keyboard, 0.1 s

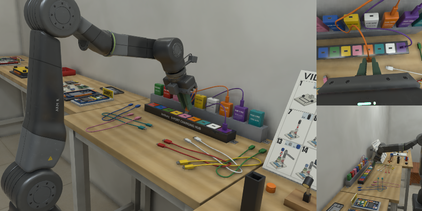R 114 290 956, 34 90 26, 69 -5 -73, 15. Base. Camera 385, 1 29 96, 100 -4 0

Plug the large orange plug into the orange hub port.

> d4 w4 i4 l4 x7
